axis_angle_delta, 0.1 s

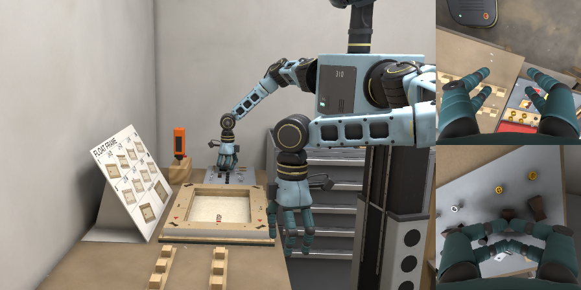R 261 -601 0, 0 0 -100, -61 -79 0, 2, tips 19 -8 109, 19 9 109, -19 6 108, -19 -6 108. L 391 336 137, 0 0 -100, 0 100 0, 59, tips 18 38 131, 19 -38 131, -19 -38 131, -19 38 131. Base. Camera 716 1031 503, -24 -95 -22, -97 24 1

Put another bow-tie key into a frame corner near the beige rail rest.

right position: 0.6 1.0 2.8; rotation: 0.51 -0.06 -0.86 0.6; gripper: 0.0; thumb: 0.0 0.3 -0.2; index: 0.0 -0.4 -0.3; middle: 0.0 -0.3 -0.1; ring: 0.0 0.3 -0.1
left position: 0.0 0.0 0.0; gripper: 6.0; index: 0.0 -0.1 0.0; middle: 0.0 0.0 0.0; ring: 0.0 0.0 0.0
base: 0.0 0.0 0.0
